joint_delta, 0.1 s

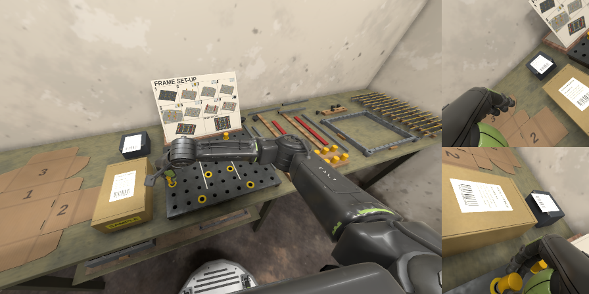R joints 73 10 -85 97 48 -67 45, 446 124 908, 0 0 -100, 71 71 0, 17, tips 15 31 124, 24 63 125, 6 64 125, -10 43 56, -22 42 51. L joints 74 107 -34 121 104 -87 20, 303 431 1178, 0 0 -100, -100 0 0, 96, tips 15 12 123, 21 -106 124, 4 -106 125, -13 -107 122, -28 -104 102. Torso joints 418. Base. Head -10 45. Camera 102 -11 1389, 70 -13 -71, -18 -98 0

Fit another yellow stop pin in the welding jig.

R491500495497490507501485t502515495i499493498m500493497r500499500l500500500 B500500500 E500500
